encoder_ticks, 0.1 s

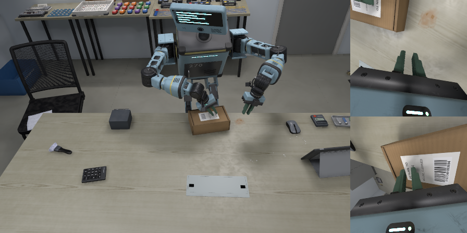R joints 123 24 -93 89 -74 62 -124, 544 6 101, -4 49 -87, 7 -87 -49, 14. L joints 135 33 -100 73 -66 78 41, 628 174 159, 1 -30 -95, -6 95 -30, 18. Torso joints 315. Base. Camera 1760 -235 1169, -75 0 -66, 6 100 -6
3450,2325,991,3063,1210,2752,634,14,3582,2425,912,2882,1296,2936,2519,18,315,0,0,2048

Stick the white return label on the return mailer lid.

3446,2377,1002,3083,1220,2768,601,14,3582,2423,912,2880,1297,2937,2519,18,315,0,0,2048
